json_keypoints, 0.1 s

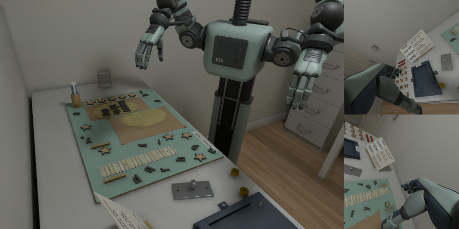R 509 -133 347, 0 0 -100, 100 0 0, 81, tips 13 -10 103, 18 89 104, 3 90 105, -11 90 102. L 504 296 347, 0 0 -100, -100 0 0, 81, tips 13 10 103, 18 -89 104, 3 -89 105, -11 -90 102. Base. Camera 1115 297 584, -75 -43 -50, -52 85 5
{"right": {"points": [509.3, -132.3, 466.7, 458.7, -132.6, 346.8, 559.3, -132.5, 346.6], "thumb": [12.5, -10.3, 103.3], "index": [17.8, 89.0, 104.3], "middle": [3.3, 89.6, 105.3], "ring": [-10.5, 89.9, 102.2]}, "left": {"points": [504.3, 296.1, 466.5, 453.7, 295.9, 346.6, 554.3, 295.9, 346.4], "thumb": [12.6, 10.3, 103.3], "index": [17.7, -89.0, 104.3], "middle": [3.4, -89.5, 105.3], "ring": [-10.6, -90.1, 102.1]}, "base": [0.0, 0.0, 0.000]}

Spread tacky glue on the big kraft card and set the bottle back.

{"right": {"points": [508.5, -136.2, 460.3, 457.9, -136.5, 340.5, 558.5, -136.5, 340.2], "thumb": [12.5, -9.3, 103.3], "index": [17.8, 88.0, 104.3], "middle": [3.3, 88.6, 105.3], "ring": [-10.5, 88.9, 102.2]}, "left": {"points": [504.2, 295.7, 466.7, 453.6, 295.5, 346.9, 554.2, 295.5, 346.6]}, "base": [-0.2, -0.1, 0.000]}
